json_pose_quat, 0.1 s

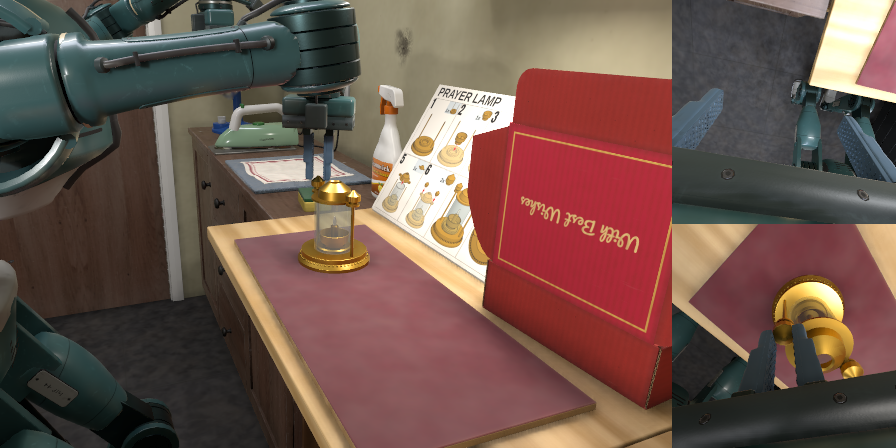R 463 35 148, -1 0 -100, 89 -46 -1, 17. L 359 322 280, 0 0 -100, 0 -100 0, 110. Base. Camera 169 -777 363, 35 87 -33, 93 -37 2
{"right": {"position": [0.463, 0.035, 0.148], "rotation": [0.001, -0.855, -0.519, 0.006], "gripper": 0.017}, "left": {"position": [0.359, 0.322, 0.280], "rotation": [0.000, 1.000, 0.001, 0.000], "gripper": 0.110}, "base": [0.000, 0.000, 0.000]}

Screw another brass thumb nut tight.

{"right": {"position": [0.463, 0.035, 0.147], "rotation": [0.001, -0.862, -0.506, 0.006]}}
